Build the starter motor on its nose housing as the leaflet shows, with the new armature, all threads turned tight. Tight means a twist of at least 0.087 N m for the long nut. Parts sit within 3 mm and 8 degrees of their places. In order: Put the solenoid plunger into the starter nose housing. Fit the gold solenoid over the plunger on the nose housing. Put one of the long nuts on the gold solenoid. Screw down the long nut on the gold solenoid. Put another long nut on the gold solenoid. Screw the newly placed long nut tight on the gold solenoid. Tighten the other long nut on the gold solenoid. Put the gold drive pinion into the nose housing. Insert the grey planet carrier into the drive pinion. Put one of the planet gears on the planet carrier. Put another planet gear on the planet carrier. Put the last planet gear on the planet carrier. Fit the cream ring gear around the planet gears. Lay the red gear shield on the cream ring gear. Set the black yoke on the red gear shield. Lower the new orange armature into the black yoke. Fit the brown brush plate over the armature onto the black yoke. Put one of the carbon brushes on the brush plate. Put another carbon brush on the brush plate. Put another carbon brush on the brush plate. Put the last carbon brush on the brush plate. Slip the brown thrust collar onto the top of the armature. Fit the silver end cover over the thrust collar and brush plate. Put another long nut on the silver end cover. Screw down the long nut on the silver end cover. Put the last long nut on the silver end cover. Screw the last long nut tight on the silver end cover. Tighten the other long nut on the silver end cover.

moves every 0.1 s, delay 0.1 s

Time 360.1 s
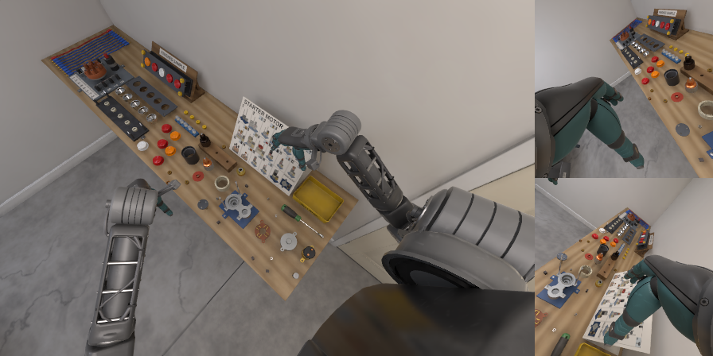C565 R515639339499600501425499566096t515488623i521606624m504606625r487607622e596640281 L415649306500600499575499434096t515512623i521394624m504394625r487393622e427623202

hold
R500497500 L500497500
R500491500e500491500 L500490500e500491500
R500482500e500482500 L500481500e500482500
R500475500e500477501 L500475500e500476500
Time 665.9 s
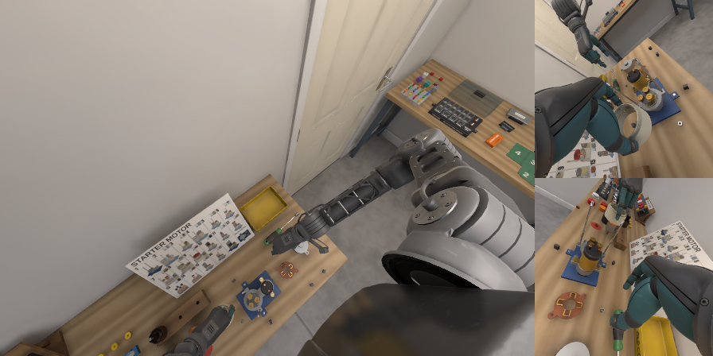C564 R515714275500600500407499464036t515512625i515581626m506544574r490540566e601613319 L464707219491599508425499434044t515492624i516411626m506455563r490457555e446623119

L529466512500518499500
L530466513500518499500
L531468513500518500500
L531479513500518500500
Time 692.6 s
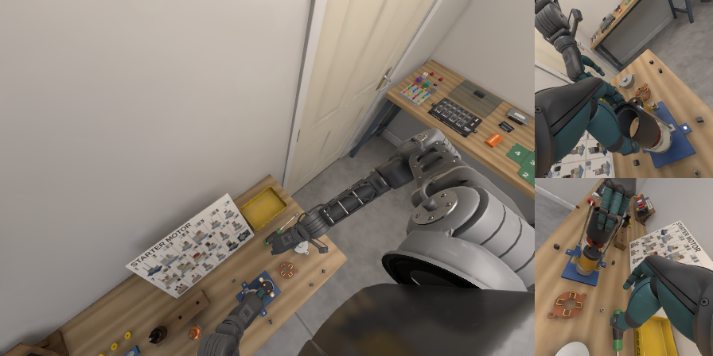C564 R514714275500600500407500464036t515512625i515581626m506544574r490540566e601613320 L486713228490599509428499431064t515494625i524415625m506415625r490457556e460635126

hold
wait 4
L499498500
hold
hold
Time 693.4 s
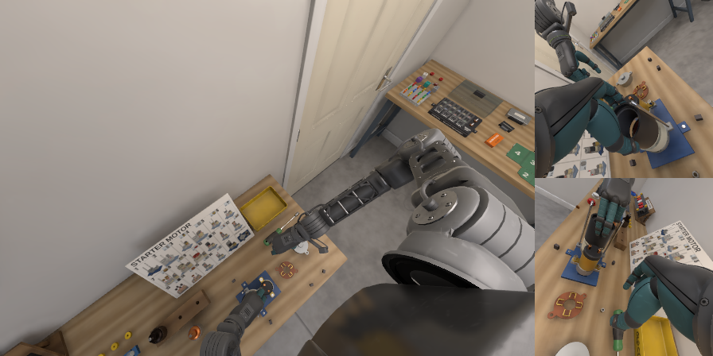C564 R514714275500600500407499464036t515512625i515581626m506544574r490540566e601613320 L486716228491599509428500431064t515494625i524415625m506415625r490457556e460635126

hold
L499500500499500500500
L499501500
L500503500
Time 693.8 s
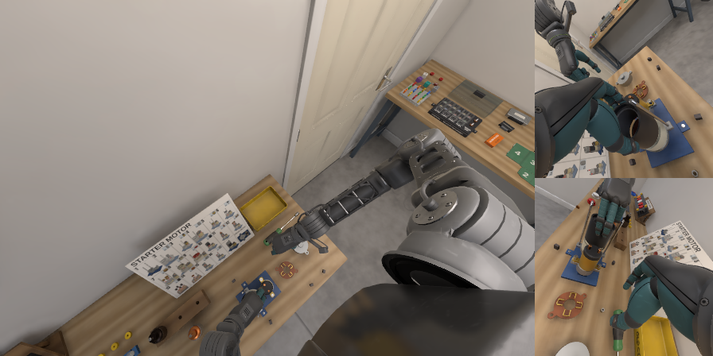C564 R514714275500600500407500464036t515512625i515581626m506544574r490540566e601613320 L486716228491599508428499431064t515494625i524415625m506415625r490457556e460635127

L500504500
L500504500
L500503501
hold
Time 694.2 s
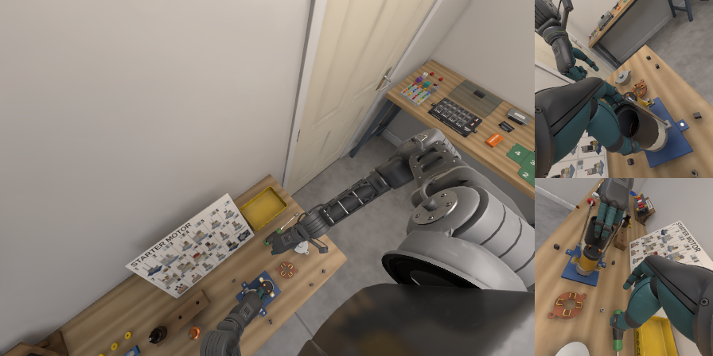C564 R514714275500600500407500464036t515512625i515581626m506544574r490540566e601613320 L486719228491599508428499431064t515494625i524415625m506415625r490457556e460636127

L500500500
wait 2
L500501500t501479499i499511500m500511499
Lt501500500i500500501m500501500
Lt500502500i500498500m500498500
L499501499499500500500t500503500i500496500m500496500
Lt500508500i500491500m500491500r500501502
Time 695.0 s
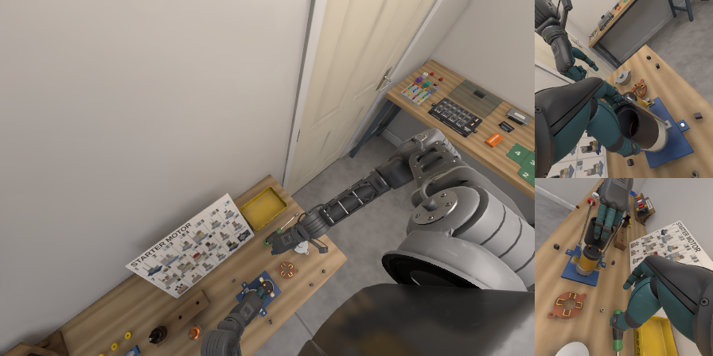C564 R514714275500600500407499464036t515512625i515581626m506544574r490540566e601613320 L486719228491599508428499431069t515497624i524413626m506412625r490457556e460636128

Lt500506500i500492500m500491500r500502506
Lt500502500i500497500m500496500r500503507
Lt500498500r500501506
Lr500500504
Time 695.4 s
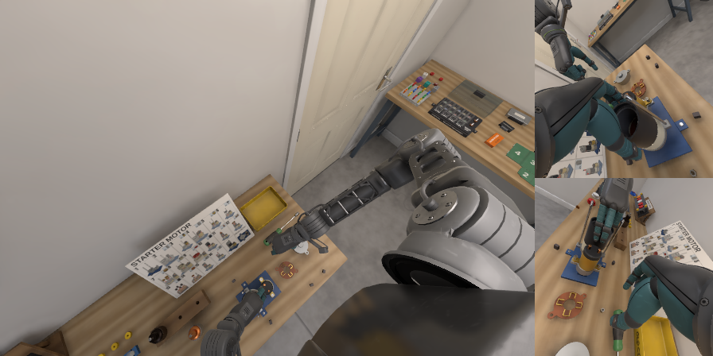C564 R514714275500600500407499464036t515512625i515581626m506544574r490540566e601613320 L486719228491599508428499431083t515503625i524405626m506404626r490460562e460636128

Lm500501500
hold
hold
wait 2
L500487500
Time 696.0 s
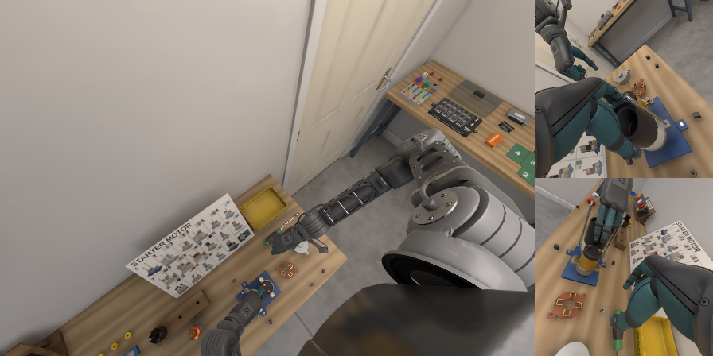C564 R514714275500600500407499464036t515512625i515581626m506544574r490540566e601613320 L486719228491599508428499431080t515501625i524405626m506405626r490459565e460636128

L500473500t500495500i500503500m500506500r500501501
L499461499500499500500t500489500i500509500m500512500e493491489
L496457497500498499500t500489500i500509500m500512500
L482465491499496499500t500490500i500509500m500512500
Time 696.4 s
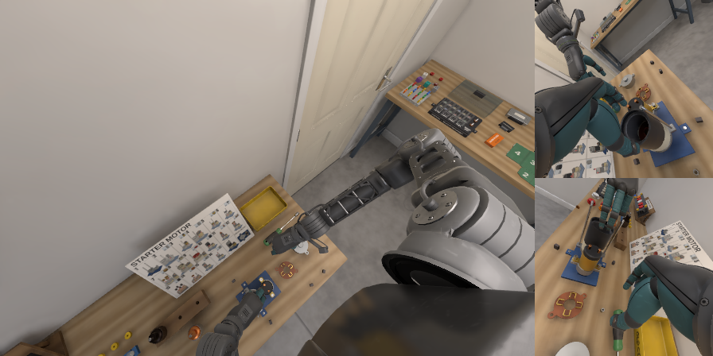C564 R514714275500600500407499464036t515512625i515581626m506544574r490540566e601613320 L485705227491599508429499430062t515492625i524413626m506416626r490460566e458633124

L469480485499495499500t500491500i500509500m500505500
L461499481499495499500t500497500i500508500m500504500
L458512480499495498500t500498500
L457519479499494498500t500498499i500502499m500503499e478478491
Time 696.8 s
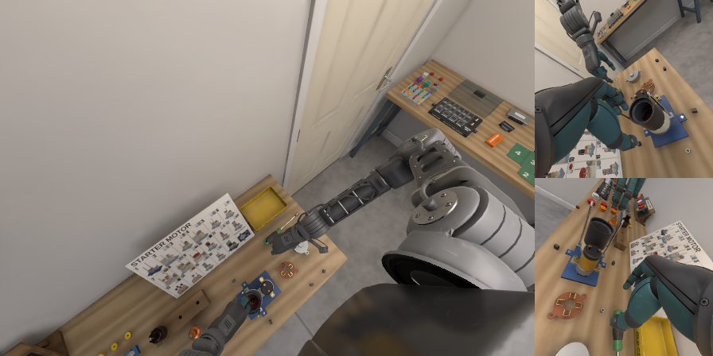C564 R514714275500600500407499464036t515512625i515581626m506544574r490540566e601613320 L471702220493600506434499425047t515485625i524423626m506423626r490460566e450624117

L456519479499494499500t500488498i499506498m500507498r500499498
L456519479499495499500t500497500i500502500m500502500r500500499
L457519480499495499500t500502501i500498501m500498501
L457519480499494499500r500500501
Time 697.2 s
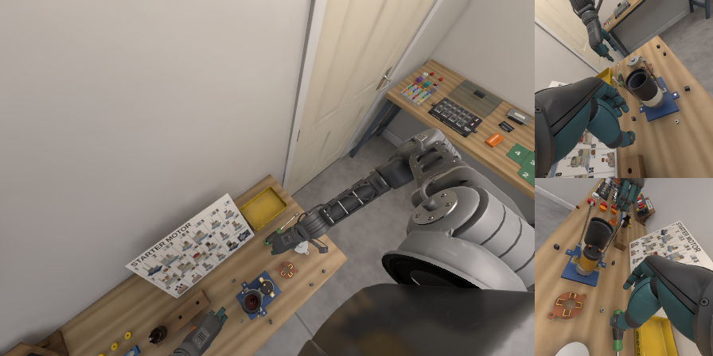C564 R514714275500600500407499464036t515512625i515581626m506544574r490540566e601613320 L452710211494600504440500420039t515480624i524425626m506426625r490460565e443617115

L459519480499494499500m500498500
L463517482499495499500t500501500
L468514484499496499500
L476511487500497499500
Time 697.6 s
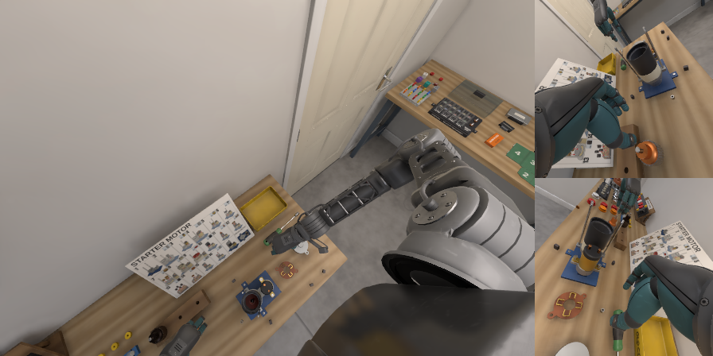C564 R514714275500600500407499464036t515512625i515581626m506544574r490540566e601613320 L437717204496600502447499415044t515483625i524424626m506424625r490460566e440615115

L482508491500498500500
L490505495
hold
hold
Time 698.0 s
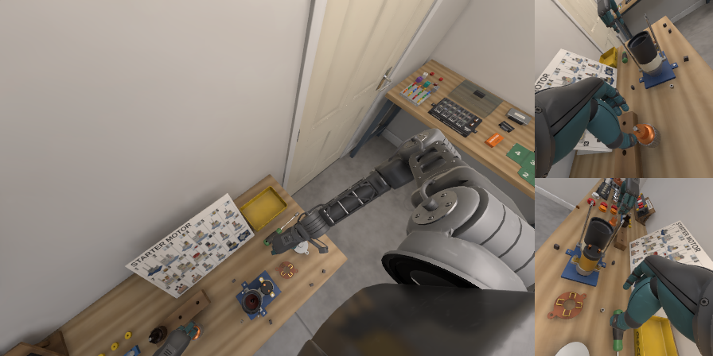C564 R514714275500600500407499464036t515512625i515581626m506544574r490540566e601613320 L432719201496600502448500415044t515483625i524424626m506424625r490460566e440615115

hold
L500513501
L500525501
L502529502500499499500
L501525500
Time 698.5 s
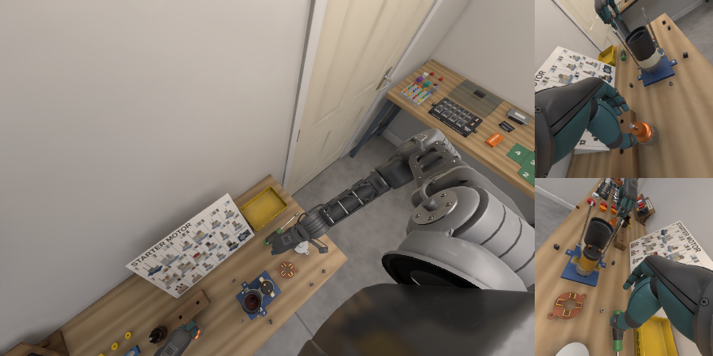C564 R515714275500600500407500464036t515512625i515581626m506544574r490540566e601613320 L432726201496600502448500414044t515483625i524423626m506424625r490460566e443621119

L500520500
L500515500
L500508500
hold
